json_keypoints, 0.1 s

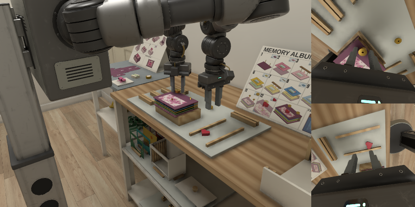R 479 -236 133, 0 0 -100, -100 0 0, 36. L 508 10 111, 0 0 -100, 58 -81 0, 33. Base. Camera -115 -812 512, 47 78 -41, 84 -54 -5
{"right": {"points": [479.0, -235.6, 253.2, 507.3, -235.8, 133.2, 451.1, -235.6, 133.2]}, "left": {"points": [507.4, 9.7, 230.6, 523.1, -11.8, 110.5, 492.0, 31.7, 110.6]}, "base": [0.0, 0.0, 0.000]}

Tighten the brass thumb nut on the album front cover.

{"right": {"points": [479.2, -235.1, 253.2, 507.5, -235.2, 133.2, 451.3, -235.1, 133.2]}, "left": {"points": [508.2, 10.4, 229.4, 532.6, -0.2, 109.4, 483.8, 21.6, 109.4]}, "base": [0.0, 0.0, 0.001]}
